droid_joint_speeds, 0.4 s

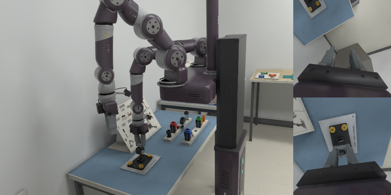R joints -45 89 -6 92 0 6 -44, 326 82 122, -1 -1 -100, -100 0 1, 28. L joints 52 35 2 136 2 8 -3, 235 413 372, 0 -1 -100, -78 62 -1, 48. Torso joints 902. Base. Camera -364 1106 762, 50 -82 -29, -86 -50 -8

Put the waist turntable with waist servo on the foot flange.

[-0.05, 0.08, -0.04, -0.18, 0.00, 0.15, 0.05, 0.81, 0.00, 0.00, 0.00, 0.00, 0.00, 0.00, 0.00, 0.49, 0.000, 0.000, 0.000, 0.000]
